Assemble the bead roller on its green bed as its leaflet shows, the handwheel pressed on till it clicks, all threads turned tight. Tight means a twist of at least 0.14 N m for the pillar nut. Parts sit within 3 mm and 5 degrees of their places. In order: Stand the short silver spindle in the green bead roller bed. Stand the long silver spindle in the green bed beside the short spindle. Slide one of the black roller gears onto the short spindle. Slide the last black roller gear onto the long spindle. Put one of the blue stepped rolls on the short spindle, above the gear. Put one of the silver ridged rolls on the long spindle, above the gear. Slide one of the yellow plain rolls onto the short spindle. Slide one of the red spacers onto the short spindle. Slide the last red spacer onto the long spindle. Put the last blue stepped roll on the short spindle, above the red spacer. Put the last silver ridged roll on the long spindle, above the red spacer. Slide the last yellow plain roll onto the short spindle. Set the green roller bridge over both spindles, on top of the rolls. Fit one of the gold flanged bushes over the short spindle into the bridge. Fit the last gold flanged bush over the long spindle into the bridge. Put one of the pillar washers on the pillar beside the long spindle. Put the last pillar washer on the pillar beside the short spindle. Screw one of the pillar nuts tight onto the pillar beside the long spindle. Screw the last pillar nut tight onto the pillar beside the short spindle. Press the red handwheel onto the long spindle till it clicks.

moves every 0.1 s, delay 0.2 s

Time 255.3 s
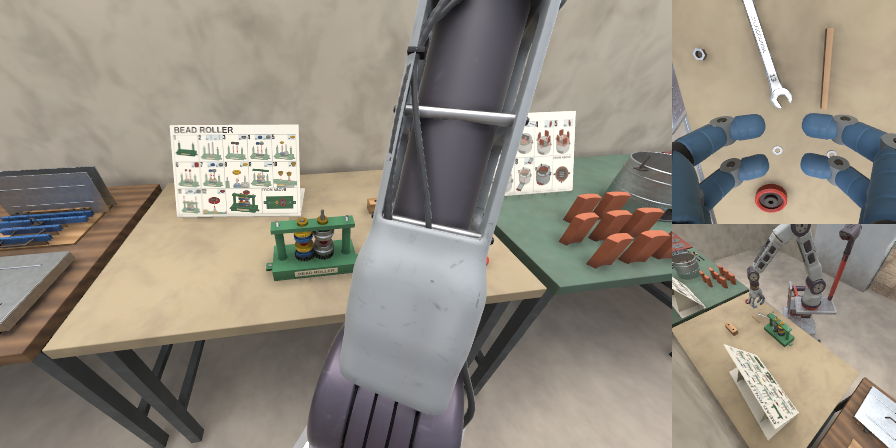C537 R560614384499600500486500599027t519479631i518522631m482521631r482479631e533483324 E444537

R535521502
R524514501
R513507501
R505503500
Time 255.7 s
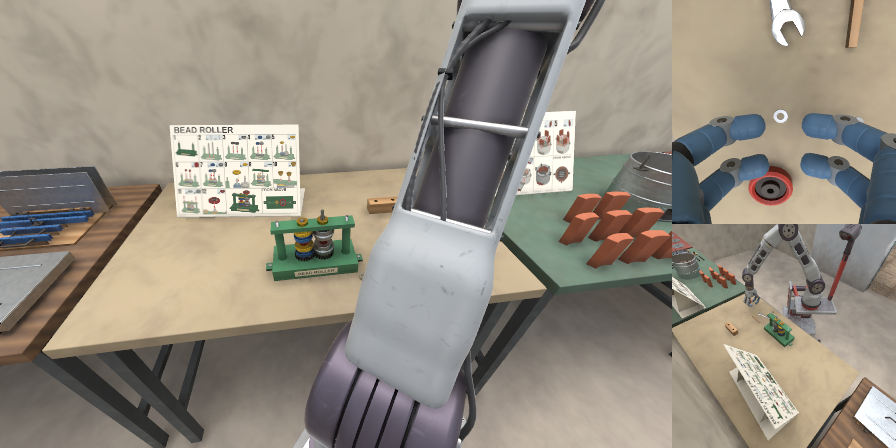C537 R575623385499600500485500599027t519479631i518522631m482521631r482479631e543490331 E444537

hold
hold
R500506499
R501513499
R501519498
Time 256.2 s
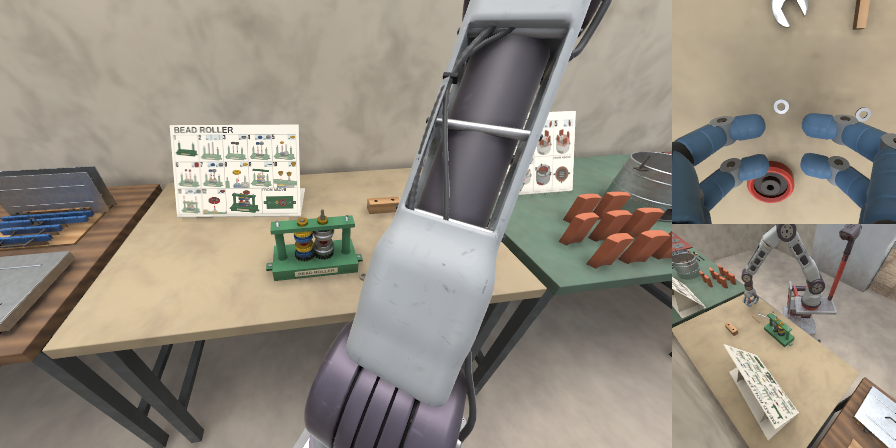C537 R577624385500600500485500599027t519479631i518522631m482521631r482479631e544491331 E444537

R500522499
R500519499
R500514500
R500507500
